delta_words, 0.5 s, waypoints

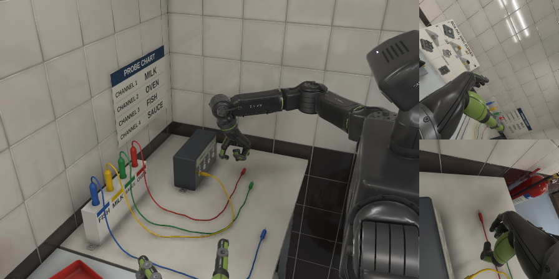R 80 720 1157, -25 96 -14, 91 28 29, 14, tips 17 26 106, 17 68 108, 7 43 74, -10 40 66, -21 39 60. L -34 419 414, -24 -13 96, 97 -11 22, 96, tips 15 12 123, 21 -106 124, 4 -106 125, -13 -107 122, -28 -104 102. Base. Camera 797, 0 48 88, 100 -1 0

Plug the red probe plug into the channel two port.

R right 33 down 33 away 24 tipaway 2 cw 31 tipright 15 open 1t500499500i500500500m500500500r500500500l500500500 L right 0 B500500500
